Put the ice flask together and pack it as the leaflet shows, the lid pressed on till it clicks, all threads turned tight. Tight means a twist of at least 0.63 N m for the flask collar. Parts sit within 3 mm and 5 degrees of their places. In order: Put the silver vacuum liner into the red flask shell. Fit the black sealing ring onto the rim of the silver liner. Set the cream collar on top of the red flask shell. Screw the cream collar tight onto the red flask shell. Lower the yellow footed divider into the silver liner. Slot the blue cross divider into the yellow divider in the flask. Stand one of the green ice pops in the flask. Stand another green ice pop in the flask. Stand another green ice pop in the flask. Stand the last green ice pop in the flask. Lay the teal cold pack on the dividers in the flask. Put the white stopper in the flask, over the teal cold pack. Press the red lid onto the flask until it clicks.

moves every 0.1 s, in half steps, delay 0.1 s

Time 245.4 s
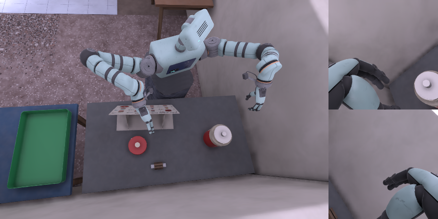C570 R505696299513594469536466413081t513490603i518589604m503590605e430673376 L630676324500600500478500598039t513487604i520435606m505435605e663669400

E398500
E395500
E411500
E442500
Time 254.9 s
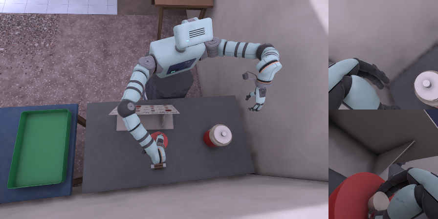C570 R524757287499600500532500595024t513521604i520557605m506558605e478688317 L630676324500600500478500598039t513487604i520435606m505435605e663669400

R611452515501536498500
R609454513501536498500
R609454513498536499500
R611454514498536499500
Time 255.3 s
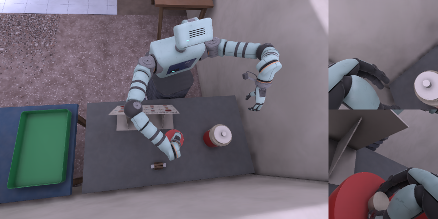C570 R552746290499600500559500581024t513521604i520557605m506558605e489684316 L630676324500600500478500598039t513487604i520435606m505435605e663669400

R611454514499536497500
R609452515499538497500e562482502
R609452515499538497500e568480509
R609454513499536497500
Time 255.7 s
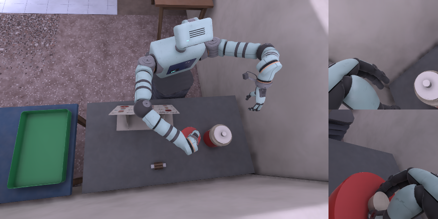C570 R576736293499600500579501561024t513521604i520557605m506558605e502680317 L630676324500600500478500598039t513487604i520435606m505435605e663669400

R609454513499536497500
R609452513499536497500
R609454513499536497500
R609454513498536499500
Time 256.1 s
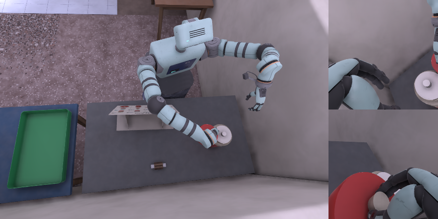C570 R601727295499600501593500538024t513521604i520557605m506558605e520677322 L631676324500600500478500598039t513487604i520435606m505435605e663669400

R605456513498536499500
R589470511497530497500t502517495
R566490508497524497500
R535508504498514499500
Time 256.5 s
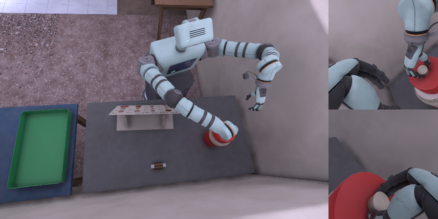C570 R622719298500600501599500515024t513521604i520557605m506558605e539678331 L631676324500600500478500598039t513487604i520435606m505435605e663669400

R510520502
R497516501
R495504502499502497500
hold
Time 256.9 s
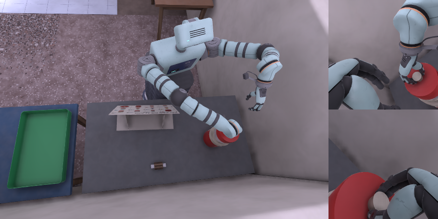C570 R626723298500600500599500510024t513521604i520557605m506558605e540680331 L631676324500600500478500598039t513487604i520435606m505435605e663669400

hold
R497496503
hold
R493504501
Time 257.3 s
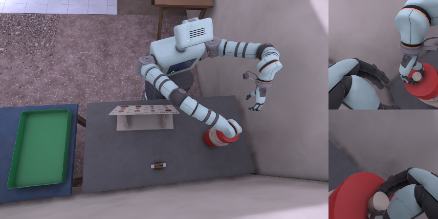C570 R626723298500600500600500510024t513521604i520557605m506558605e540680331 L631676324500600500478500598039t513487604i520435606m505435605e663669400

R488518502501500498500
R488526502500500496500
R490526502
R494524504
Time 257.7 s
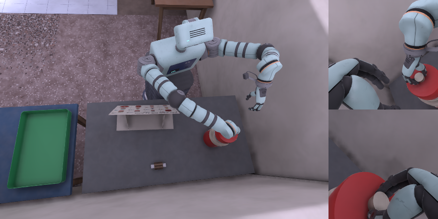C570 R625728297502600500599498510024t513521604i520557605m506558605e537681328 L631676324500600500478500598039t513487604i520435606m505435605e663669400

R497522503
R497522503
R495522502
R495516502
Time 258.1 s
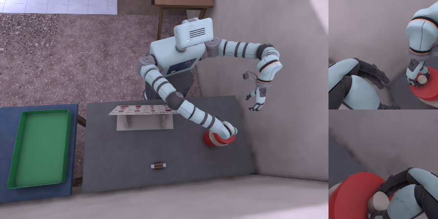C570 R625734298502600500599498510024t513521604i520557605m506558605e536683327 L631676324500600500478500598039t513487604i520435606m505435605e663669400

hold
hold
Rt503516495
hold
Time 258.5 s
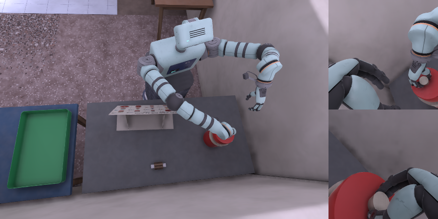C570 R624736298502600500599498510024t513521604i520557605m506558605e536684327 L631676324500600500478500598039t513487604i520435606m505435605e663669400

hold
hold
R493496501
R491496501
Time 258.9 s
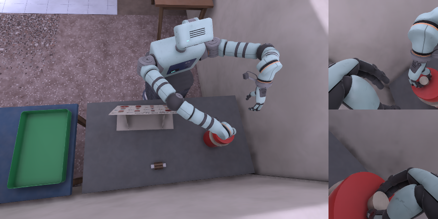C570 R625736298502600500599498510024t515521604i520557605m506557605e536684327 L631676324500600500478500598039t513487604i520435606m505435605e663669400

Rt500517496
hold
R494496504
hold
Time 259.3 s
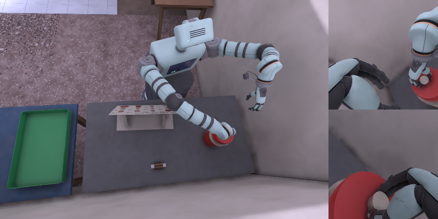C570 R624736297502600500599498510024t514521604i520557605m506558605e535684326 L631676324500600500478500598039t513487604i520435606m505435605e663669400

R495500502
R497506503
R497510503
R495514502
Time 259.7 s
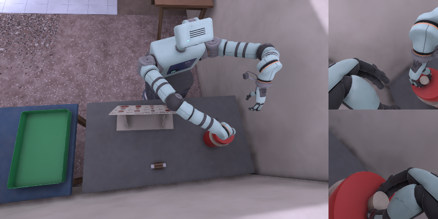C570 R624736298502600500599498510024t514521604i520558605m506558605e536684326 L631676324500600500478500598039t513487604i520435606m505435605e663669400

R495516502
R495520502
R496522500
R496524500502498501500
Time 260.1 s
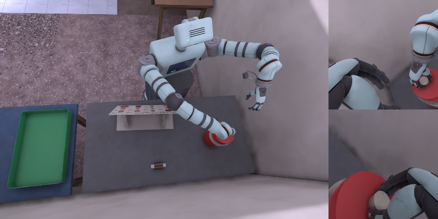C570 R624737298502600500600498510024t514523604i520559605m506559605e536685327 L631676325500600500478500598039t513487604i520435606m505435605e663669400

hold
hold
R496526500
hold
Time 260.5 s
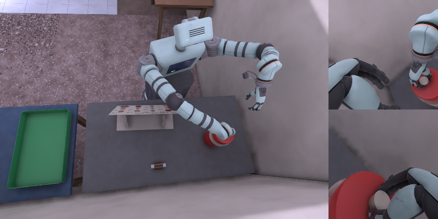C570 R624737298502600500599498510024t514523604i520559605m506560605e537685327 L631676325500600500478500598039t513487604i520435606m505435605e663669400

hold
R497498501
Rt500511497i499493498m500492498
R495500502t500504499i500498500m500497500
Rt499500500i500501500m500501500
Rt500499500i500502500m500502500
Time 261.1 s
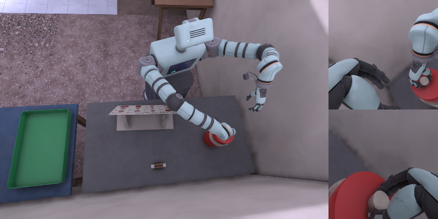C570 R624737297502600500599498510025t514522604i520559605m506560605e536685327 L631677324500600500478500598039t513487604i520435606m505435605e663669400

Rt500498500i500502500m500502500
Rt500497500i500502500m500502500
Rt500492500i500505500m500505500
Rt499487500i500507500m500509499
Rt499485500m500510499
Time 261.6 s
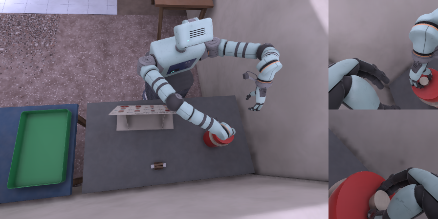C570 R624737298502600500599498510032t514519604i521564606m506564605e536685326 L631676324500600500478500598039t513487604i520435606m505435605e663669400

Rt499487500m500505500
Rt499490500m500500501
Rt499493500
R496496500m500498500
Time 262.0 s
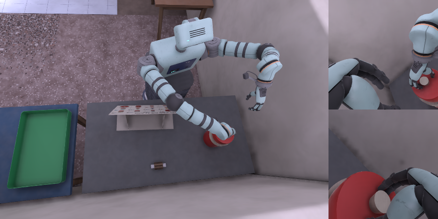C570 R624737298502600500599498510051t513506604i521569605m506571605e536685326 L631676324500600500478500598039t513487604i520435606m505435605e663669400

R496480500t500501501i499499500
R497458503t501512500i499496500m500496499
R496440505t501520499i499492499m499494499
R496432505t500501500i500501500m499500500
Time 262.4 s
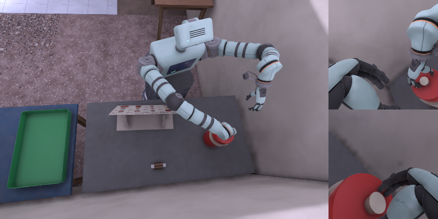C570 R624731297502600500599498510046t513509605i520567605m506568605e536681328 L631676324500600500478500598039t513487604i520435606m505435605e663669400

R497440503t500497500m500502500
R497454503
R497476503t500498500
hold
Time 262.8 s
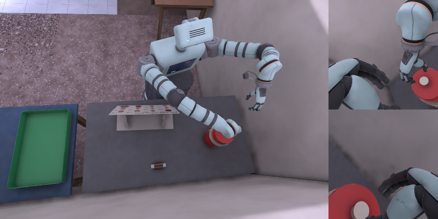C570 R624720298502600500599498510046t513510604i520568605m505569605e537678330 L631676324500600500478500598039t513487604i520435606m505435605e663669400

hold
R495498502
hold
hold
R478492502
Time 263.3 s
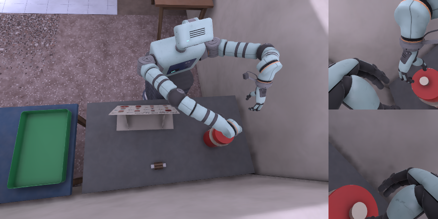C570 R624720297502600500599498510046t513510604i520568605m506569605e537678330 L631676324500600500478500598039t513487604i520435606m505435605e663669400

R459488500
R437486500
R423482498
R412478498
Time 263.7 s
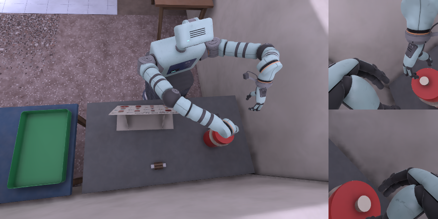C570 R614718297502600500599498510046t513510604i520568605m506569605e523671326 L631676324500600500478500598039t513487604i520435606m505435605e663669400

R406476498
R405476500
R408476499
R416478498
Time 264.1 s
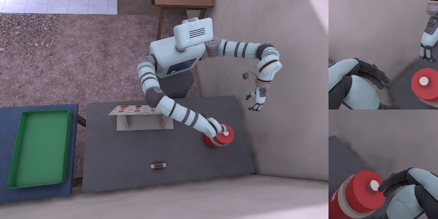C570 R594713296503600500599497510046t513510604i520568605m506569605e503664324 L631676324500600500478500598039t513487604i520435606m505435605e663669400

R427482498
R444486499
R463488500
R482492501
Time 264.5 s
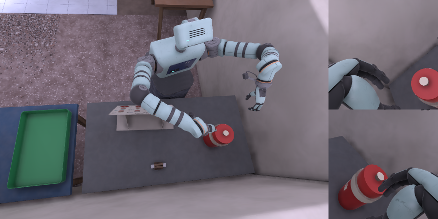C570 R580710295502600500599498510046t513510604i520568605m506569605e491663326 L630676324500600500478500598039t513487604i520435606m505435605e663669400

R495496502
hold
hold
hold
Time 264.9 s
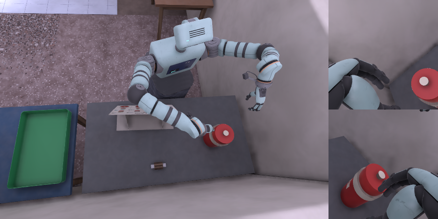C570 R579710295502600500599498510046t513510604i520568605m506569605e491663326 L631676324500600500478500598039t513487604i520435606m505435605e663669400

hold
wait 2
R501498503
hold
hold
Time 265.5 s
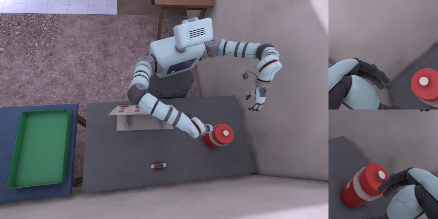C570 R579710295502600500599498510046t513510604i520568605m506569605e491663326 L631676324500600500478500598039t513487604i520435606m505435605e663669400

hold
hold
hold
hold
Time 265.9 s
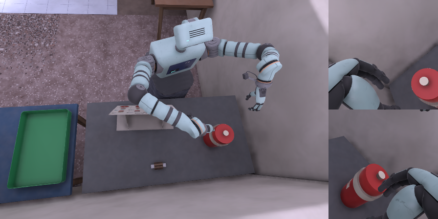C570 R579710295502600500599498510046t513510604i520568605m506569605e491663326 L630676324500600500478500598039t513487604i520435606m505435605e663669400

hold
hold
hold
hold
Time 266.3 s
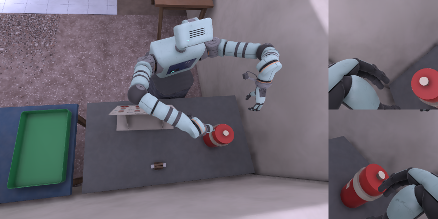C570 R579710295502600500599498510046t513510604i520568605m506569605e491663326 L631676324500600500478500598039t513487604i520435606m505435605e663669400

done
